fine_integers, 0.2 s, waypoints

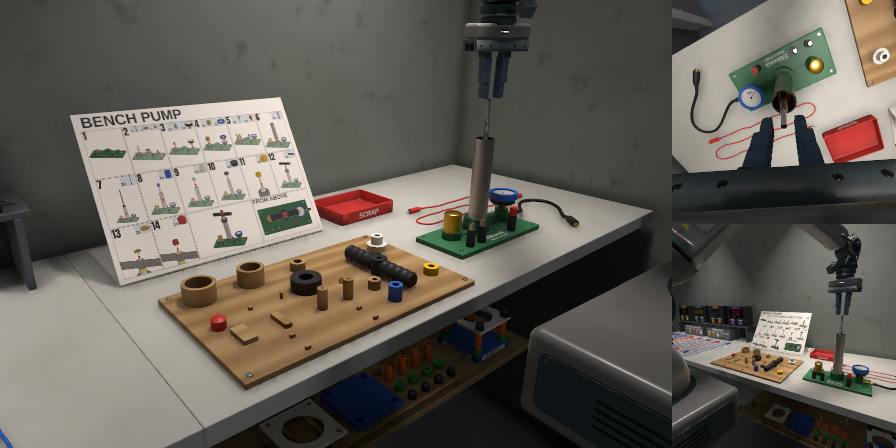R 597 -236 281, 1 0 -100, 28 96 0, 21. Base. Camera -61 591 386, 77 -54 -34, -58 -81 0
59701,-23636,28108,4485,31032,13,2121,0,0,0

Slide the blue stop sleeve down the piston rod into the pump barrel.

58501,-20146,28111,4566,31068,-18,2121,2,0,-2
